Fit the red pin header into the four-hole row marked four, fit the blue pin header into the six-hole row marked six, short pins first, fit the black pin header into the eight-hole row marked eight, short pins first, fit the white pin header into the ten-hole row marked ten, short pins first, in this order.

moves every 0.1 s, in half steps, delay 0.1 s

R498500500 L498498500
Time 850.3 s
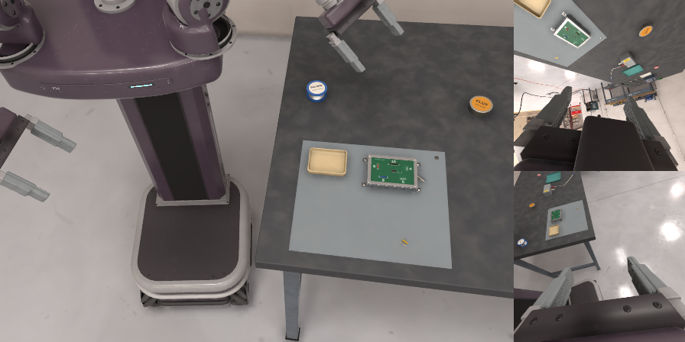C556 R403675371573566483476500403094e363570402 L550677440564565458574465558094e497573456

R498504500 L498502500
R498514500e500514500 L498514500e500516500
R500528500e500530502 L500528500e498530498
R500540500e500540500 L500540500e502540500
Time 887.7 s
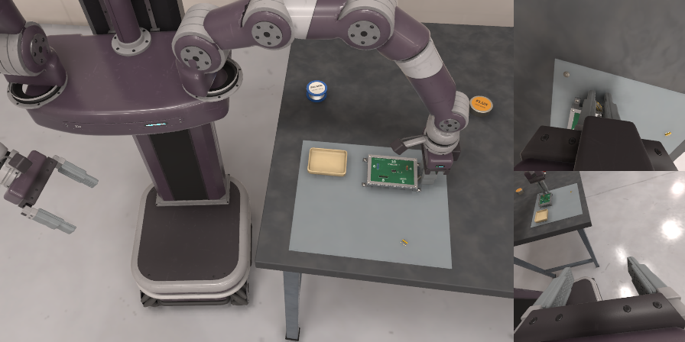C556 R403705371573566483476500403094e363601403 L581748409501600500494500400016e536638421

L501498496
L501498494
L501498494
L501498494
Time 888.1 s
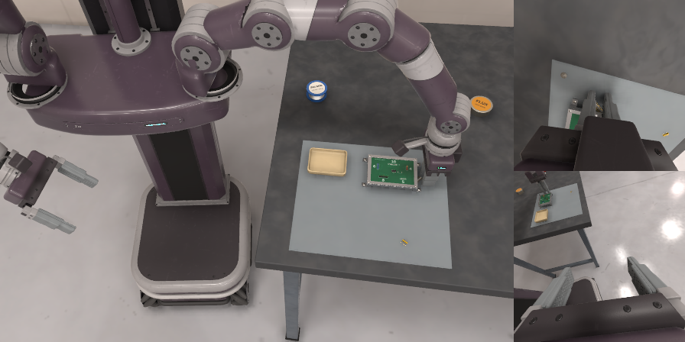C556 R403705371573566483476500403094e363601403 L582748408501600500494500400016e536639420

L501498494
L501498494
L501498494
L499496494
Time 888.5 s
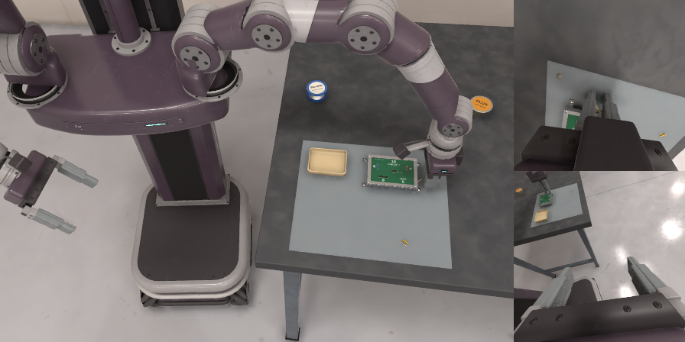C556 R403705371573566483476500403094e363601403 L583748406501600500494500400016e536639419

hold
hold
hold
L500494500
L500490500500498500500
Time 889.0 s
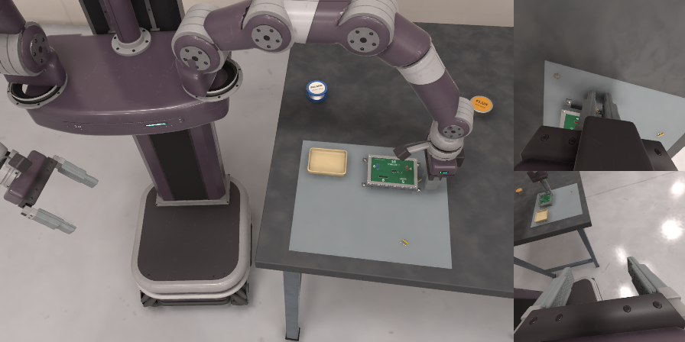C556 R403705371573566483476500403094e363601403 L583748405501600500494500400016e536639419

L499490504500486500500
L499494506500474500500
L499496506500468500500
L497498508500464500500
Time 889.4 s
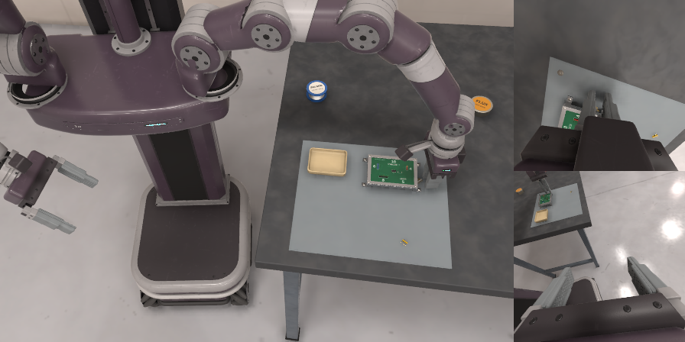C556 R403705371573566483476500403094e363601403 L583746406501600500508500400016e536638419

L497498508500464500500
L497498508500464500500
L495500509500464500500
L493502507500466500500
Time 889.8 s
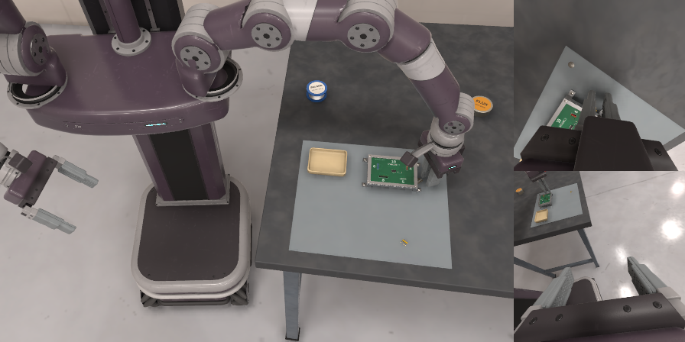C556 R403705371573566483476500403094e363601403 L583747408501600500535500406016e536638420

L495500507500474500500
L495500505500480500500
hold
L498498502
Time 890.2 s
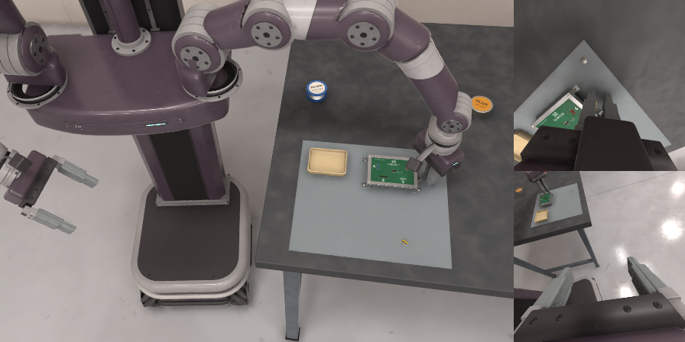C556 R403705371573566483476500403094e363601403 L582747409500600501552500415016e536638420

hold
hold
L498500500
L500502500
L500502500
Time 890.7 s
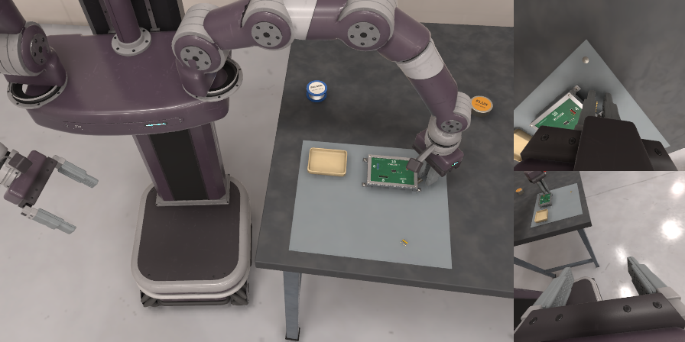C556 R403705371573566483476500403094e363601403 L582748409500600501552500415016e536639420

hold
L498498498
L497498496
L499498496
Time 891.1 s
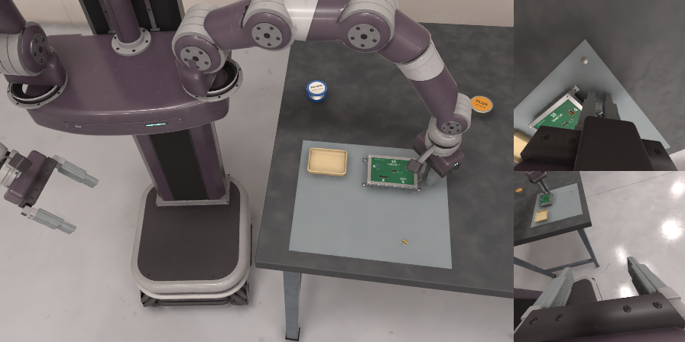C556 R403705371573566483476500403094e363601403 L582748408500600501552500415016e536639420

L501498496
hold
L500498498
L499498496
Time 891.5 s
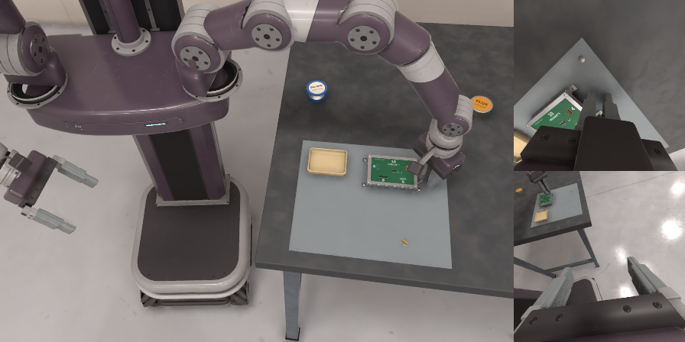C556 R403705371573566483476500403094e363601403 L582748407500600501552500415016e536639419

L499498496
hold
hold
hold
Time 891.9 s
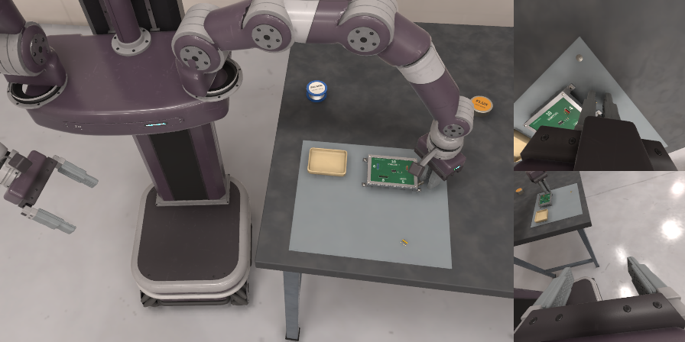C556 R403705371573566483476500403094e363601403 L583748407500600501552500415016e536640419

L499498496500512500500
L501498492500526500500
L501498490500532498500
L501498490498532498500
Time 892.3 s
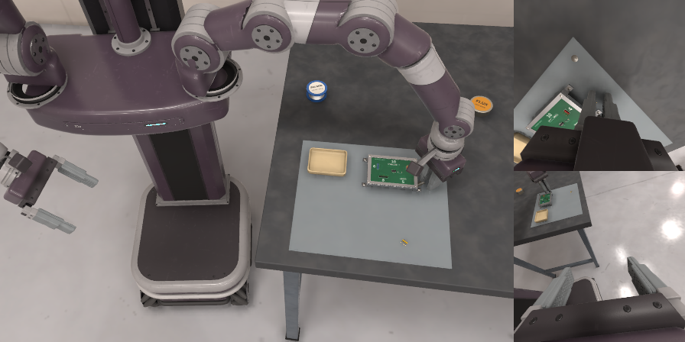C556 R403705371573566483476500403094e363601403 L583748405500600501540500409016e536640418

L499498492500530500500
L499498494500530500500
L499498494500532500500
L497498492500532500500
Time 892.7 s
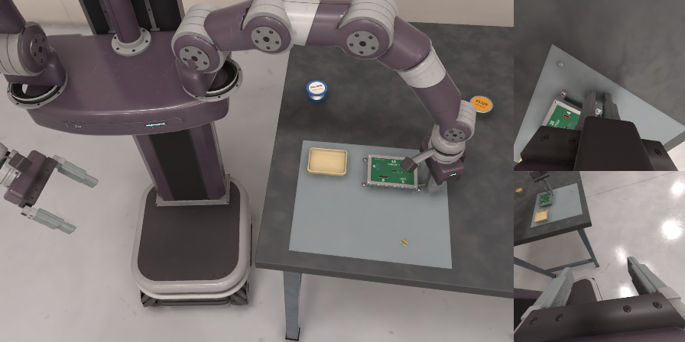C556 R403705371573566483476500403094e363601403 L583748403501600500517500401016e536640417

L497498492500530500500
L497498494500530500500
L497498494500532500500
L497498492500530500500
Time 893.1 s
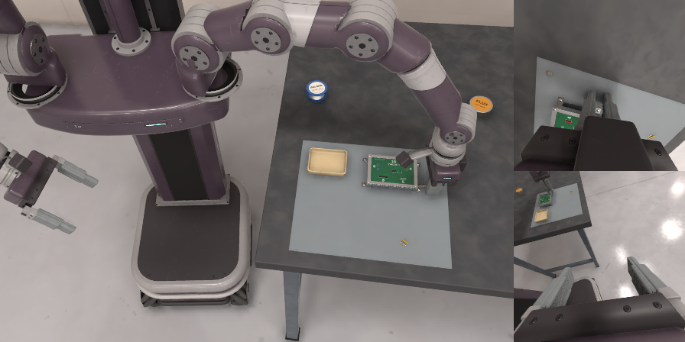C556 R403705371573566483476500403094e363601403 L583748402501600500493500400016e536641416

L497498496500516500500
hold
hold
L498498500
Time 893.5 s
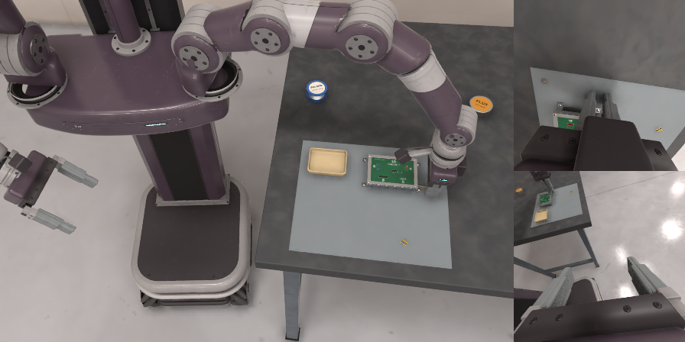C556 R403705371573566483476500403094e363601403 L583748401501600500482500402016e536641416

hold
hold
L498496502
L499494504
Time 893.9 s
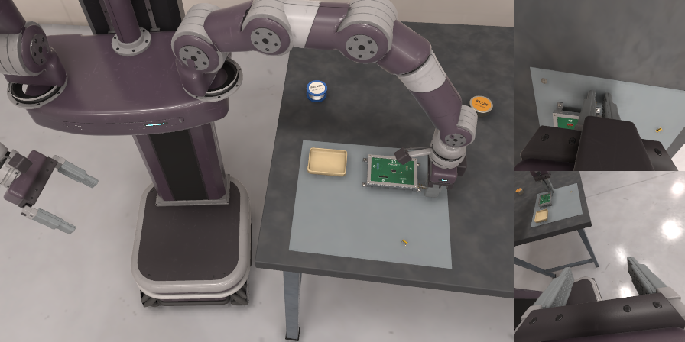C556 R403705371573566483476500403094e363601403 L583748401501600500482500402016e536641416

L497494508
L494496513
L495500511
L497502507
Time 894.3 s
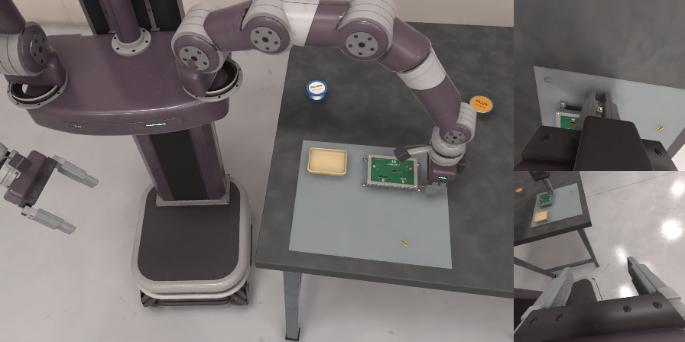C556 R403705371573566483476500403094e363601403 L582748403501600500482500402016e536640417

hold
hold
L501498504
L499498506
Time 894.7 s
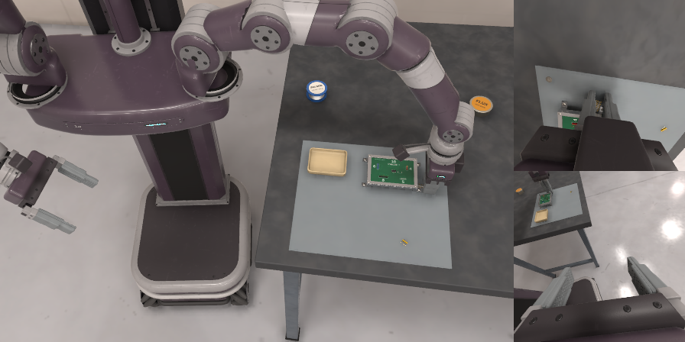C556 R403705371573566483476500403094e363601403 L582748403501600500482500402016e536640417

L499498508
L499498508
L499498510
L499498510
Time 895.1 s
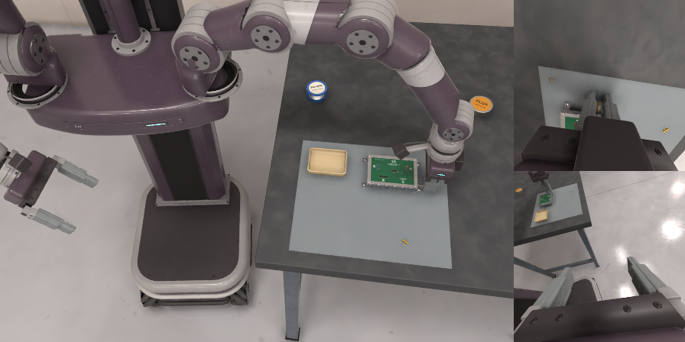C556 R403705371573566483476500403094e363601403 L582748405501600500482500402016e536640418

L499498510
L499496508
L499496506
L498498502
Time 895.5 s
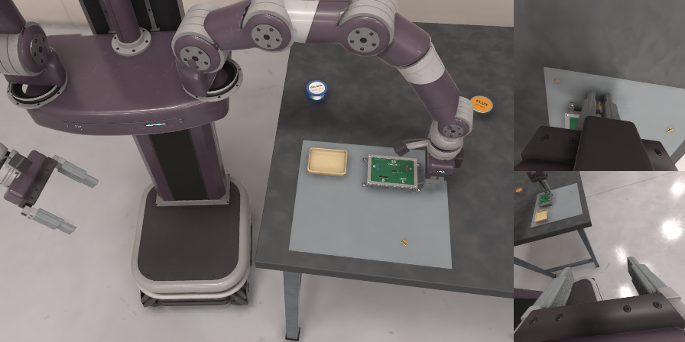C556 R403705371573566483476500403094e363601403 L583748406501600500482500402016e536640419

hold
hold
L498494500
L496492501
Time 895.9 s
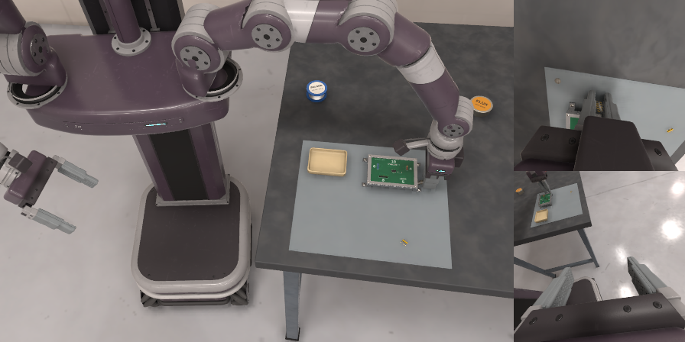C556 R403705371573566483476500403094e363601403 L583748406501600500482500402016e536639419

L490494499
L486496500
L490498501
L494500501
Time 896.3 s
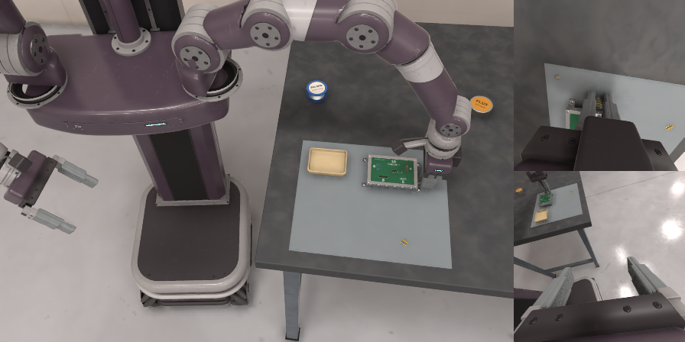C556 R403705371573566483476500403094e363601403 L581747406501600500482500402016e535638419

L494502503500502500500
hold
L497500505
L499500506
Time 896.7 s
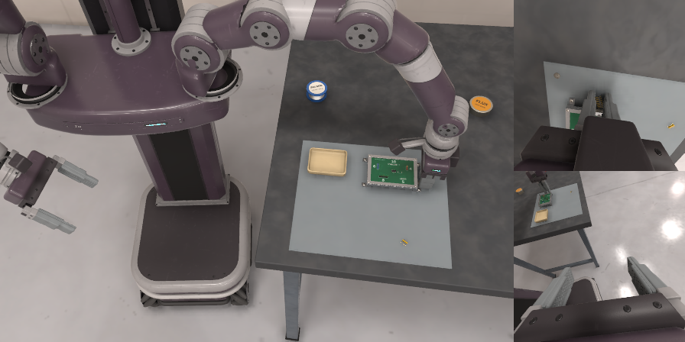C556 R403705371573566483476500403094e363601403 L580748406501600500482500402016e535638419

L497500508
L497500510
L499498508
L501498508500502500500
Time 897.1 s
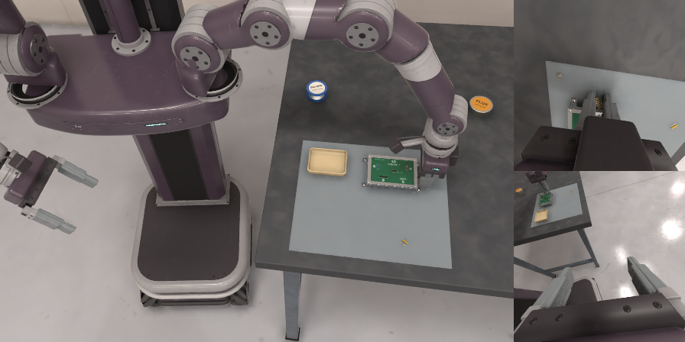C556 R403705371573566483476500403094e363601403 L580748408501600500482500402016e535638420

L501498508500512500500
L501498508500526498500
L501498506500534498500
L503498506500536500500
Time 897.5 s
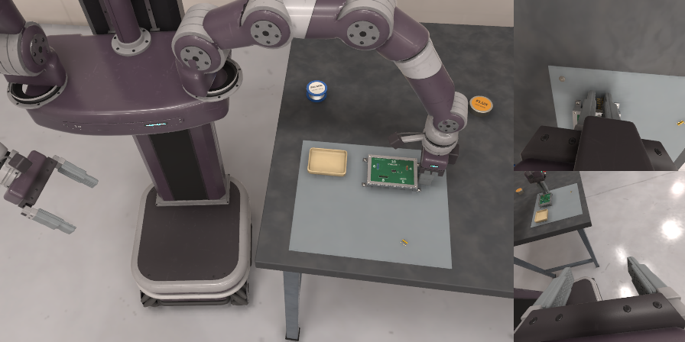C556 R403705371573566483476500403094e363601403 L581748409501600500468500405016e536638421

L505498503500534500500
L505498503500534500500
L503498504500536500500
L503498504500536500500
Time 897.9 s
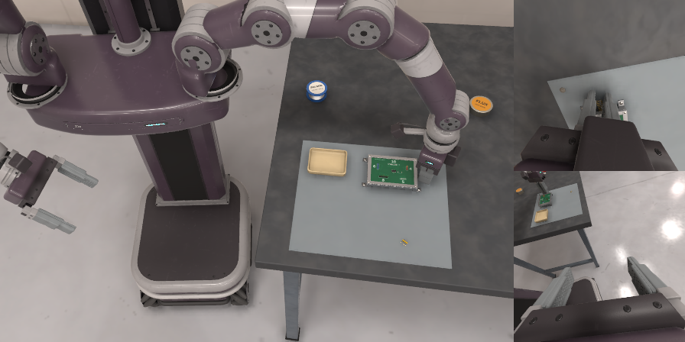C556 R403705371573566483476500403094e363601403 L582748410501600499444500417016e536639422

L503498506500536500500
L503496506500536498500
L503498504500536498500
L505498503502534500500
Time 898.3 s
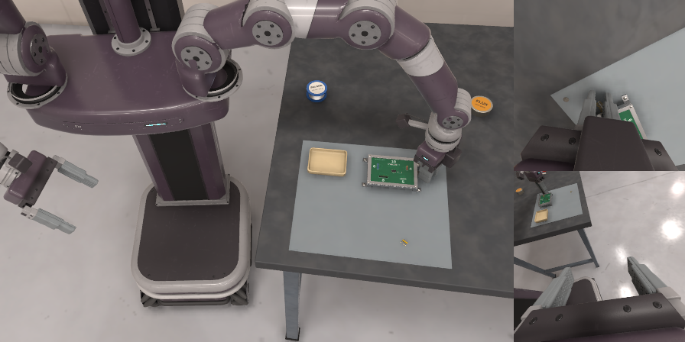C556 R403705371573566483476500403094e363601403 L583748411501600499423500436016e536639422

L505498503502534500500
L505498503500534500500
L505498503500526500500
L507498503500516500500
